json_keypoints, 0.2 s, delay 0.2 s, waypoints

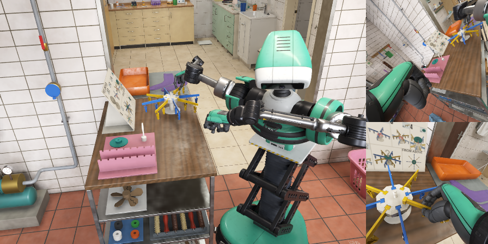R -68 -787 123, 34 7 -94, 26 -97 3, 2, tips 15 38 123, 24 54 125, 6 55 125, -10 43 56, -22 42 50. L 453 -80 305, 0 -36 -93, -2 93 -36, 0, tips 21 -44 80, 17 -48 124, 6 -44 74, -10 -40 66, -22 -39 60. Base. Camera 1230 525 907, -62 -61 -49, -69 72 -4
{"right": {"points": [-109.1, -794.8, 235.7, -70.7, -776.6, 123.0, -65.1, -797.5, 123.6], "thumb": [14.7, 37.9, 123.5], "index": [23.6, 53.8, 125.0], "middle": [6.1, 55.1, 124.9], "ring": [-10.1, 43.4, 55.6], "little": [-21.9, 41.8, 50.5]}, "left": {"points": [452.9, -36.6, 417.2, 452.4, -70.4, 301.6, 452.8, -89.1, 308.8], "thumb": [20.7, -43.9, 80.3], "index": [17.2, -47.6, 124.5], "middle": [5.8, -43.7, 74.3], "ring": [-9.9, -40.0, 66.4], "little": [-22.1, -38.6, 59.7]}, "base": [0.0, 0.0, 0.000]}

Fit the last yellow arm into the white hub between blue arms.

{"right": {"points": [-108.7, -794.7, 235.2, -70.1, -777.1, 122.5, -64.9, -796.7, 123.1], "thumb": [15.3, 46.8, 120.5], "index": [22.5, 48.5, 123.1], "middle": [5.8, 51.4, 122.8], "ring": [-10.3, 43.6, 55.4], "little": [-21.5, 41.8, 50.5]}, "left": {"points": [452.8, -36.4, 417.7, 452.4, -70.1, 302.1, 452.7, -88.8, 309.3], "thumb": [20.6, -44.3, 80.2], "index": [17.5, -48.3, 124.4], "middle": [5.9, -43.1, 74.5], "ring": [-9.9, -40.0, 66.3]}, "base": [0.0, -0.2, 0.000]}
